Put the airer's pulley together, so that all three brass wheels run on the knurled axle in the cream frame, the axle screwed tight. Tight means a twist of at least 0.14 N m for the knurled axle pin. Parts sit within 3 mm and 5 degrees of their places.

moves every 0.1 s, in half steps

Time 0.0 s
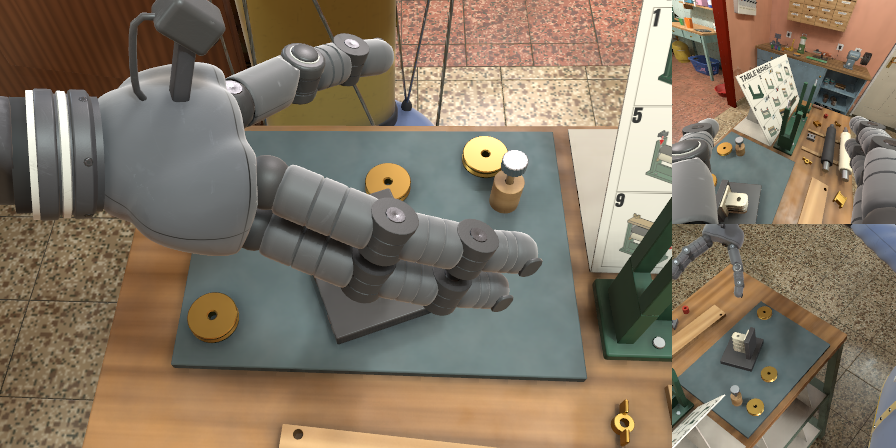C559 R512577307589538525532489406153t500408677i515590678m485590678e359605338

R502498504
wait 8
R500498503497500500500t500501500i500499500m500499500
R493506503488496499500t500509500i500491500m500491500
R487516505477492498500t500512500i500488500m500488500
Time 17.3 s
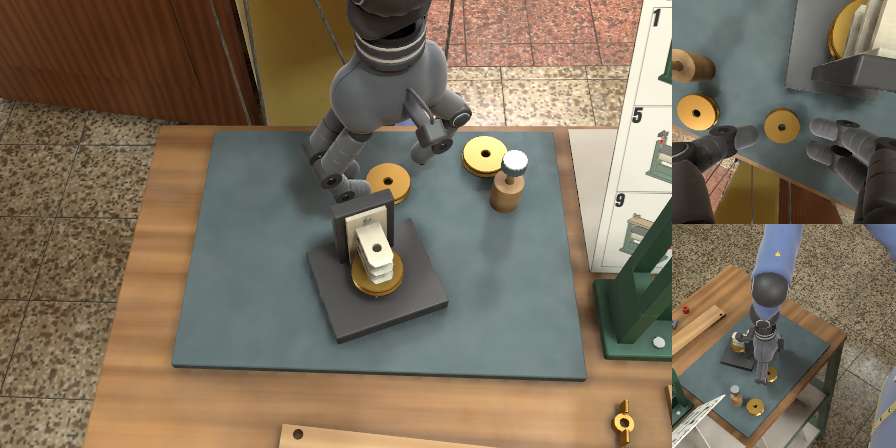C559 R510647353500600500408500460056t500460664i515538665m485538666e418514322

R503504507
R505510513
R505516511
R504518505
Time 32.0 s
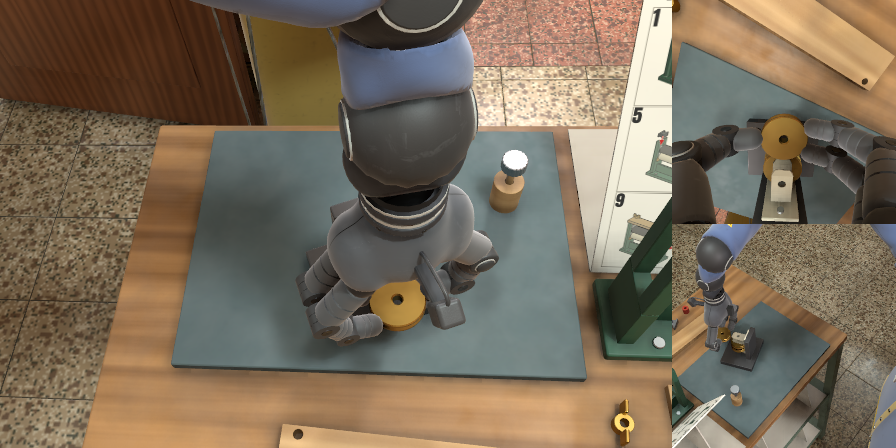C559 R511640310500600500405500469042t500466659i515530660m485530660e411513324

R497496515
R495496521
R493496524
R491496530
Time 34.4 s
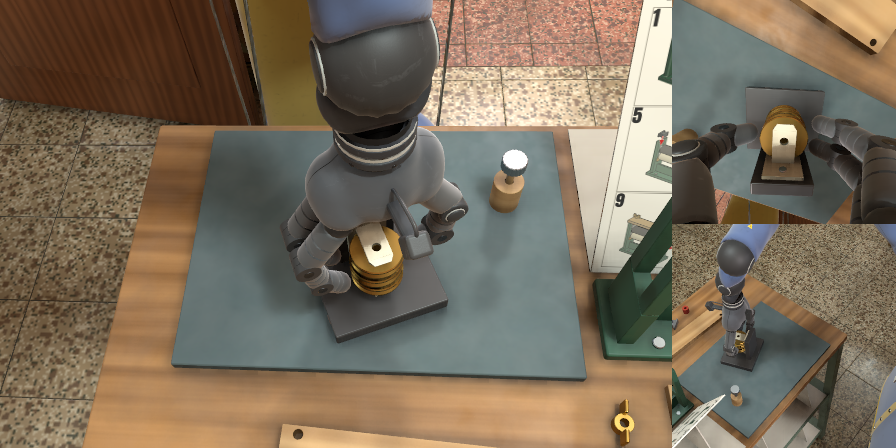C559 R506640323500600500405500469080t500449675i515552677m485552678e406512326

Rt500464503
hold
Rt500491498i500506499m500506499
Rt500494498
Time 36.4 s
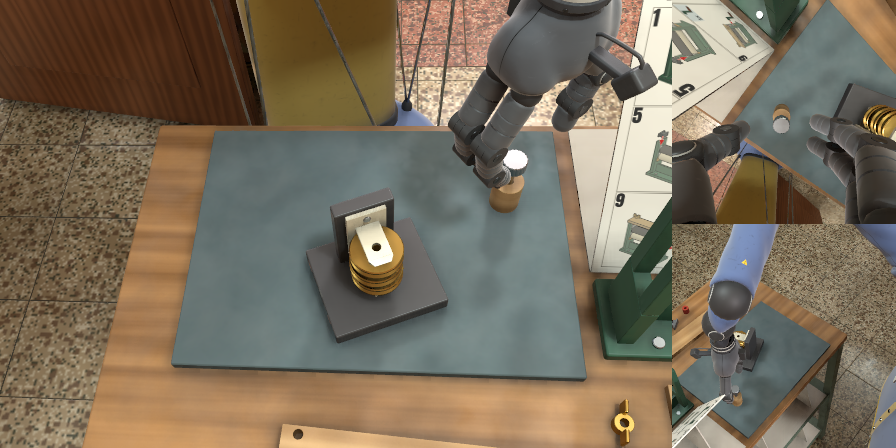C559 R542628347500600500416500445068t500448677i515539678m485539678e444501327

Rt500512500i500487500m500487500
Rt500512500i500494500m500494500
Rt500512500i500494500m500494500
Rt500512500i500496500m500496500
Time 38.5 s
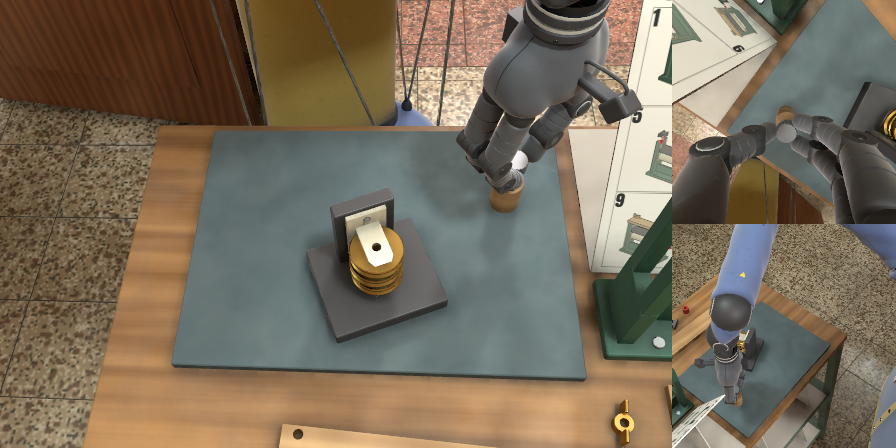C559 R543637349500600500416500445017t500480677i515519678m485519678e447506324

Rt500506498i500497499m500497499
Rt500511495i500494497m500494497
Rt500513495i500492497m500492497
Rt500511496m500492497
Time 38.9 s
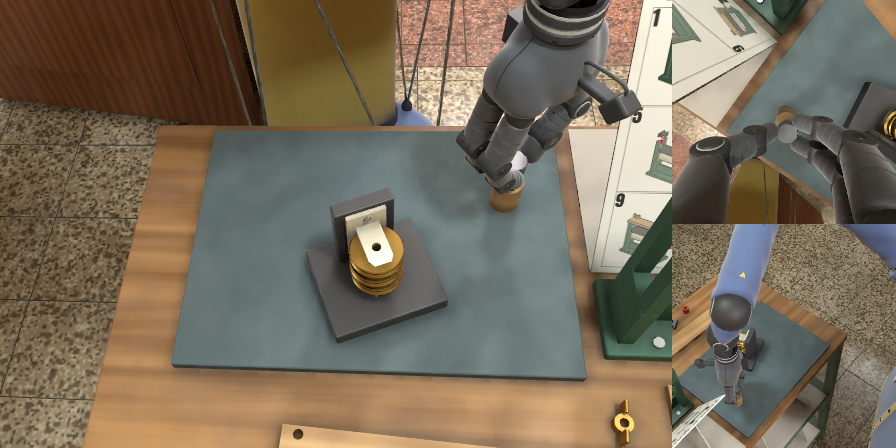C559 R543637349500600500416500445015t500482676i515519678m485519678e447506324

Rt500511496i500491497m500491497
R502498504
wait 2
R502478501e493486507
R500456500e484472516
R495428497e469460522
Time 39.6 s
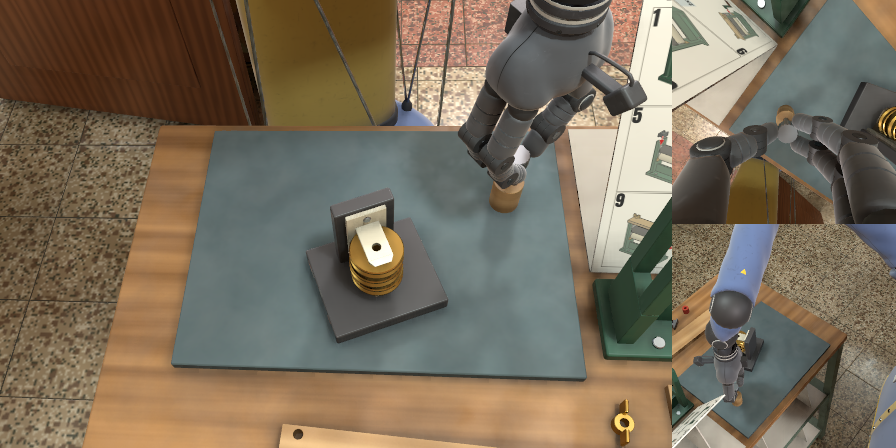C559 R543633349500600500416500445015t500482676i515519678m485519678e446503326

R486412488e455456525
R466416466e432462523
R442434447500498500500e414474520
R425448437e404484518
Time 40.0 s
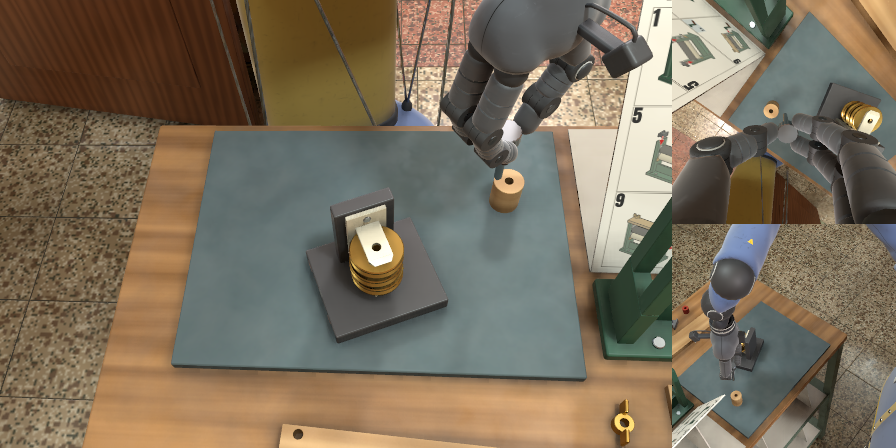C559 R536616342501600500417500445014t500482676i515519678m485519678e432495331

R419454438e406490519
R416460442e407494520
R416468452e414498520
R424480465e424502517
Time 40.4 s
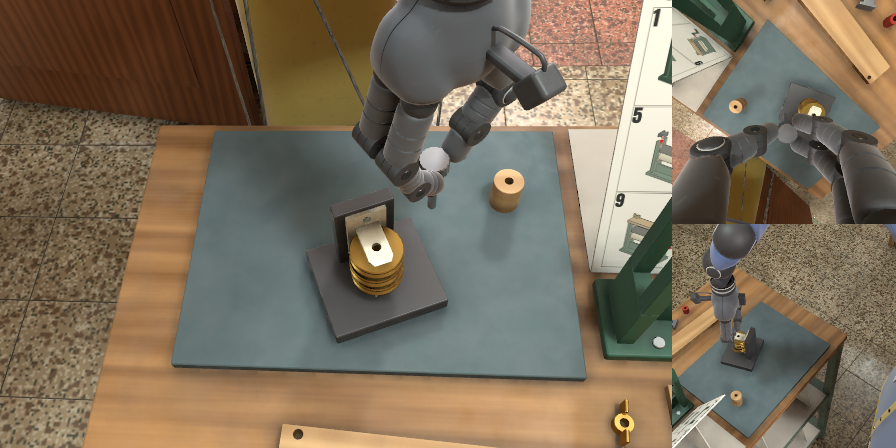C559 R517608329501600500417501445014t500482676i515519678m485519678e411493336

R433494477e437508512
R458508487
R479516495
R494514501
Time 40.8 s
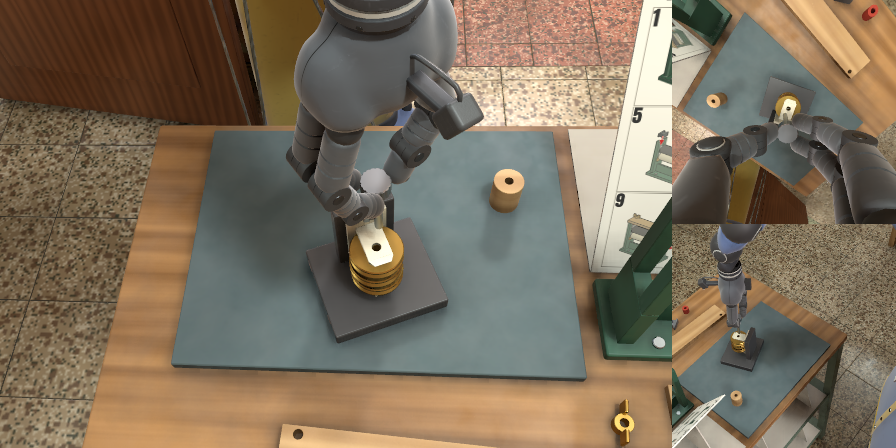C559 R507610325501600500417501445014t500482676i515519678m485519678e402495337

hold
hold
hold
hold
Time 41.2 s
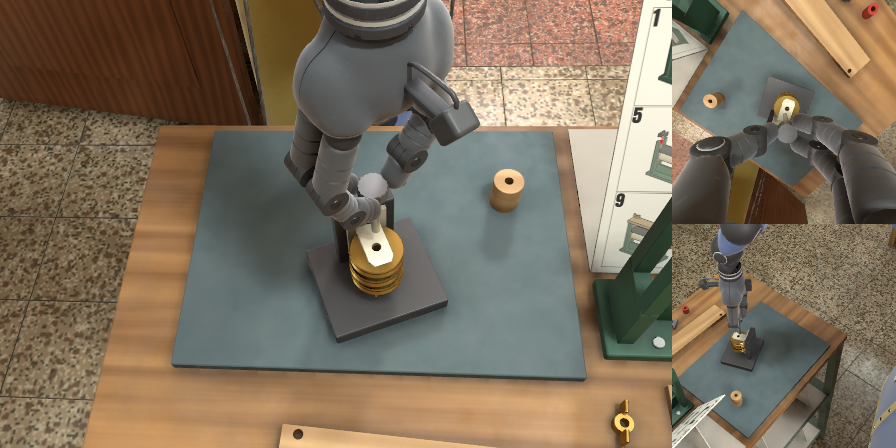C559 R507610325500600500417500445014t500482676i515519678m485519678e402495337

hold
R502502501499500502500
R503506500
R504506498496500502500
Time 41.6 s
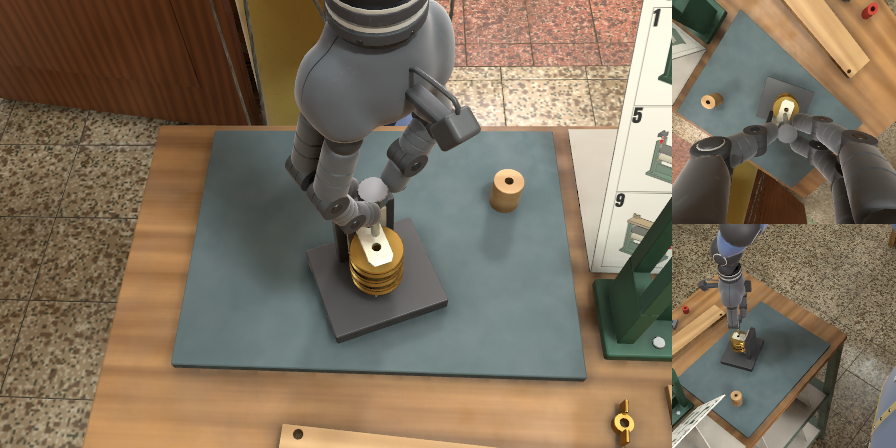C559 R507612324500600499417499445014t500482676i515519678m485519678e403495337

R504506498496500502500
R503508500496500502500
R502508501
R500508503
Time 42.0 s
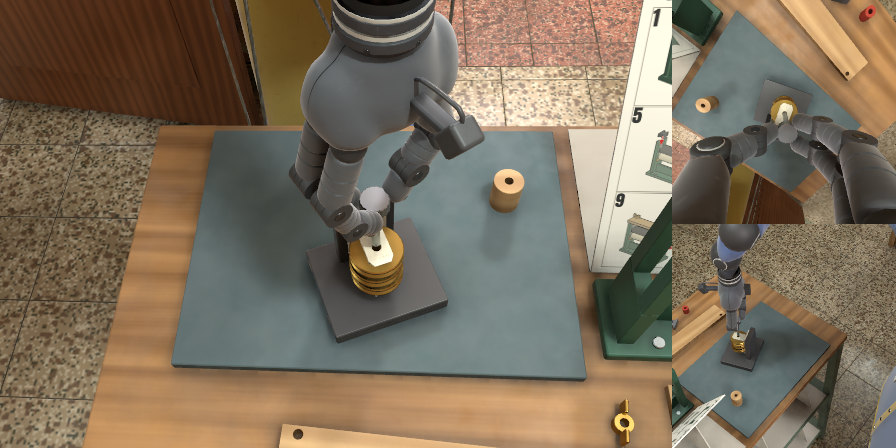C559 R507614323498600497417497445014t500482676i515519678m485519678e405496336

R500508503
R502510504
R502510504
R503508502
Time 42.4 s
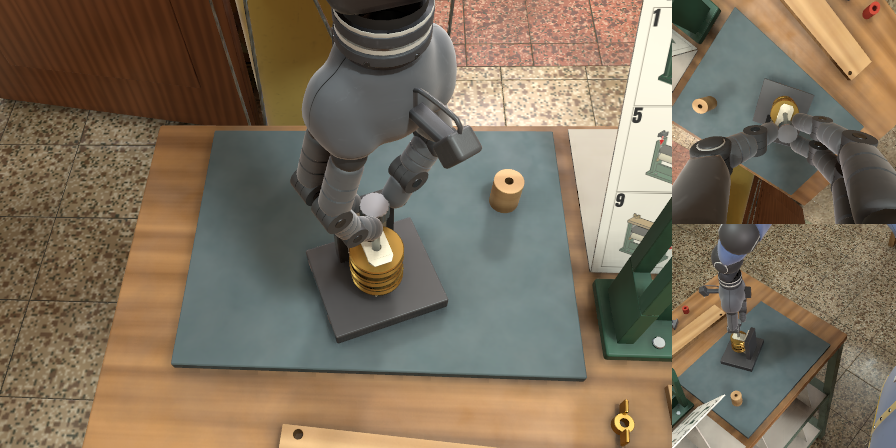C559 R507616324498600497417497445014t500482676i515519678m485519678e405497335

R502508501
R500508503
R500508503
R500508503
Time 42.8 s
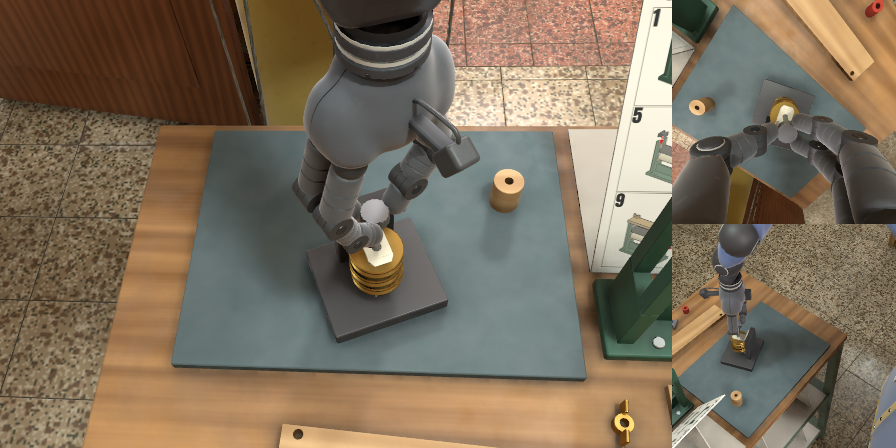C559 R507619323498600497417497445014t500482676i515519678m485519678e405498334

R500508503
R502510504
R502510504e502506497
R502510501e502506497
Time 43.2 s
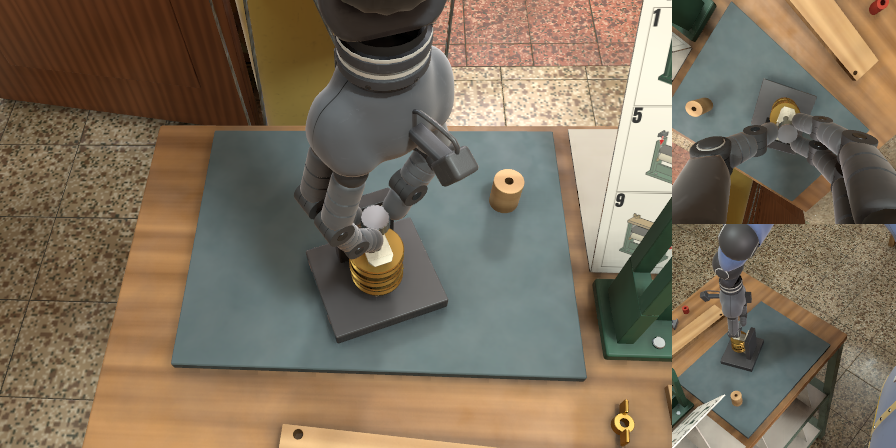C559 R507621324498600497417497445014t500482676i515519678m485519678e406499333

R502508501e498508496
R500508503
R500508503
R500508503
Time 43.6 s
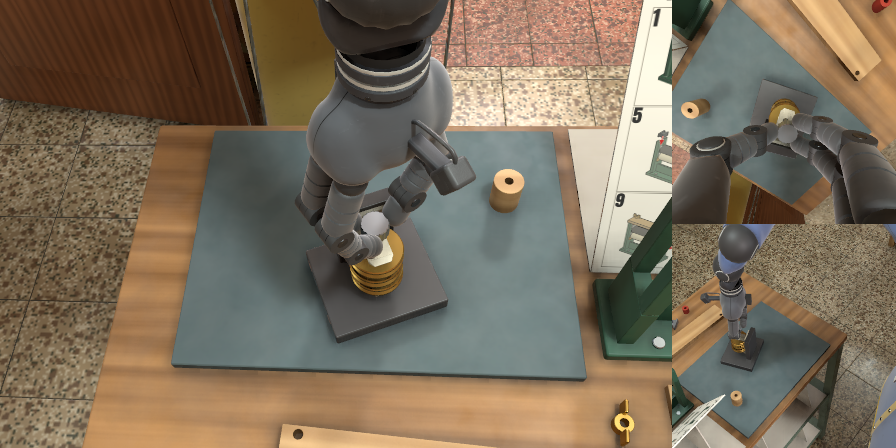C559 R507624323498600497417497445014t500482676i515519678m485519678e406500332

R502508504
R502508504
R502510504
R500510503
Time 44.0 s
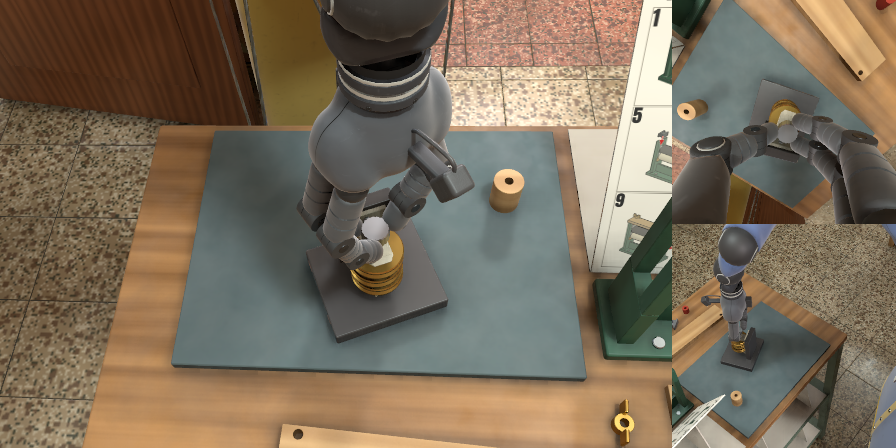C559 R507626324498600497417497445014t500482676i515519678m485519678e407502331

R500510503
R500508503t500510497m500490497
R502508504
R502510504
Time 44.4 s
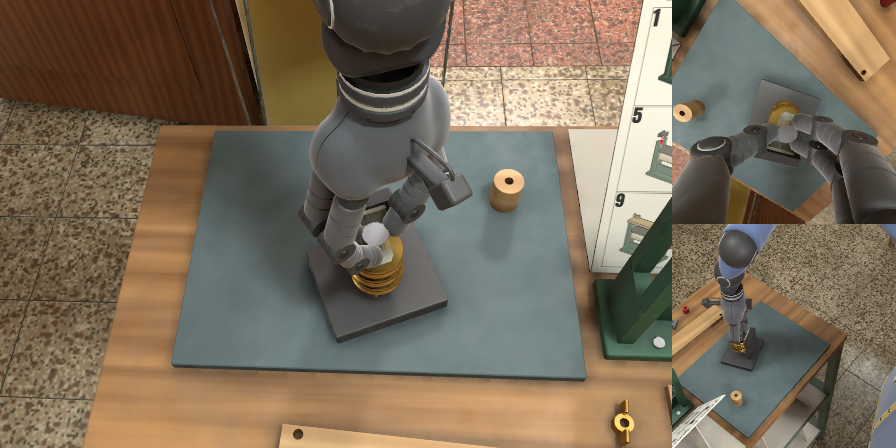C559 R507629323498600497417497445014t500482677i515519678m485519678e407503330

R500510503
R500506503
R500496503
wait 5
Rt500508497i500492497m500493497
Rt500503499i500497499m500497499
Rt500499500i500501500m500501500
Rt500498500i500502500m500502500
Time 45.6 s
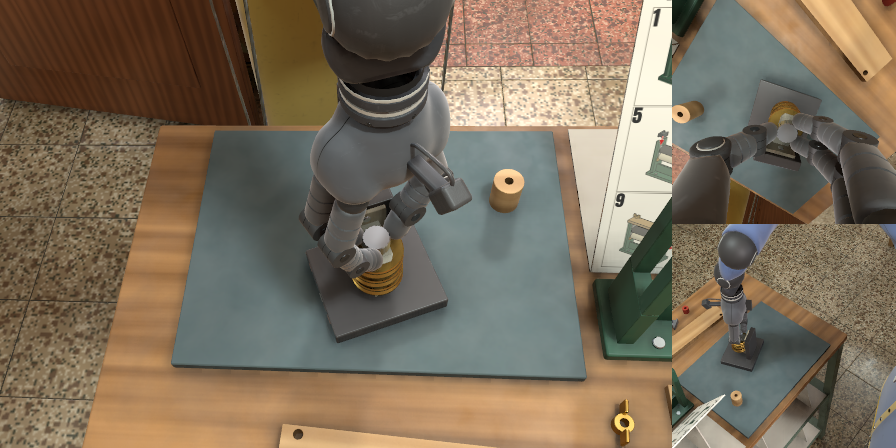C559 R507629323499600497417497445016t500481677i515519678m485519678e407504330

Rt500497500i500503500m500503500
Rt500497500i500504500m500504500
R502498504
Rt500497500i500501500m500501500
Ri500499500
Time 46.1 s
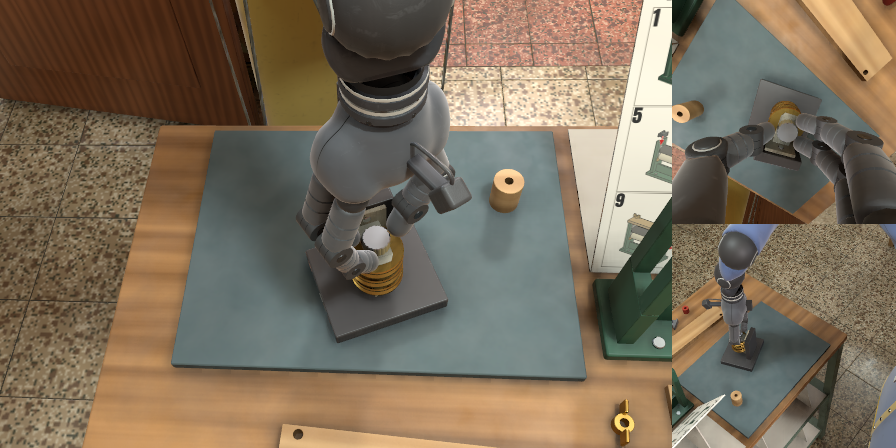C559 R507630324498600497417497445024t500477677i515524678m485523678e407504330

R500492503504500498500i500499500
R499484502507500497500
R496474499
R495466497
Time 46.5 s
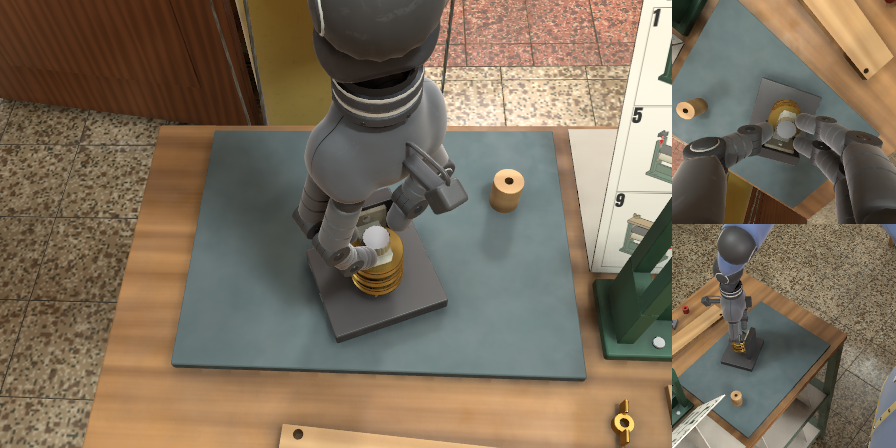C559 R507627323500600500417500445025t500475677i515523678m485523678e405504331

R498474499
hold
R500498503500500500500
hold
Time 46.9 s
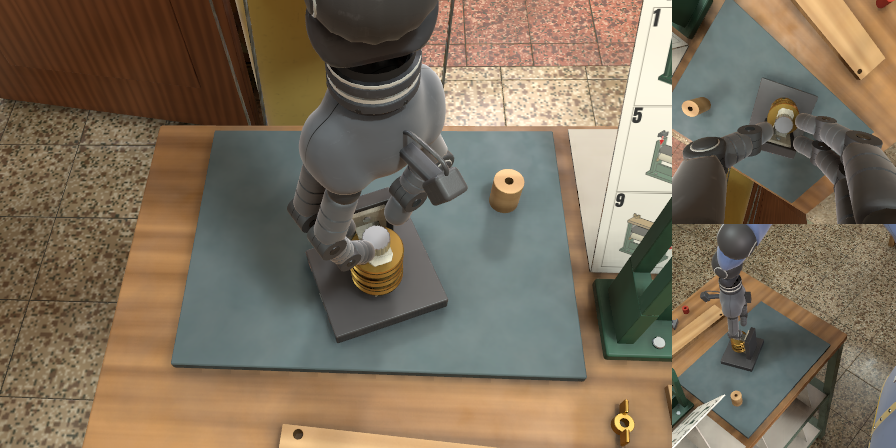C559 R506624323500600500417500445025t500475677i515523678m485523678e403503332

Rt500504500i500497500m500497500
R502498501500492500500t500506500i500495500m500495500
R502498501500484500500t500506500i500495500m500495500
R503498502500482500500t500506500i500495500m500495500
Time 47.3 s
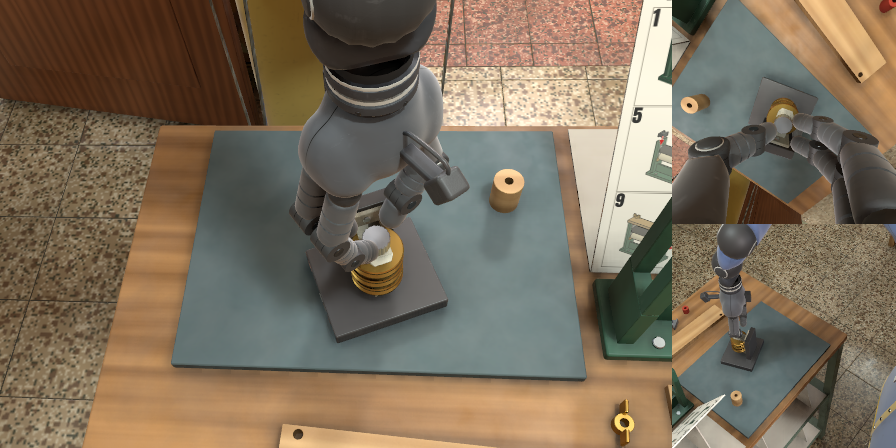C559 R506624323500600500420500440016t500481677i515519678m485519678e403503332

R502498504500482500500t500506500i500495500m500495500
R500498503500480500500t500506500i500495500m500495500
R500498503500480500500t500506500i500495500m500495500
R502498501500480500500t500506500i500495500m500495500e500496503
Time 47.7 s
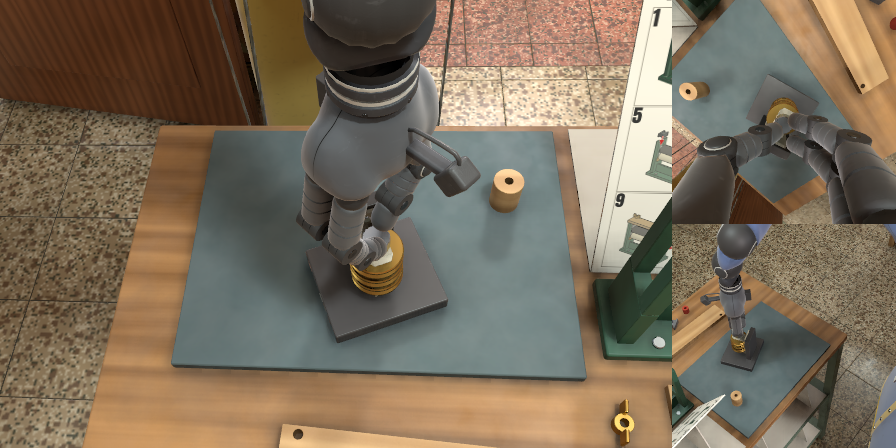C559 R506624323500600500429500429003t500488677i515513678m485513678e403503332

R503498502500482500500i500495500m500495500
R503500502500488500500i500495500m500495500
R500504503t500503499i500498499m500498499
R500512503t500505497i500496498m500496498
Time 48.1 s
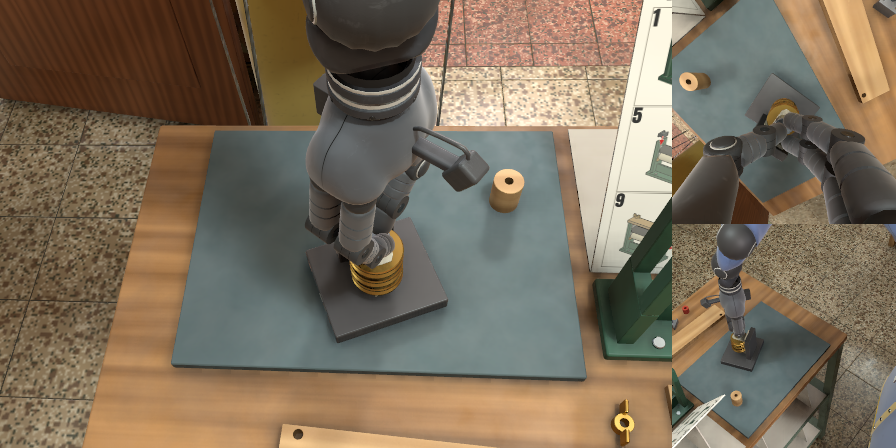C559 R506625323500600501436500423000t500492677i515508678m485508678e404502332

R500518503t500506497i500496498m500495498
R500516503t500508496i500493497m500493497
Ri500494498
hold
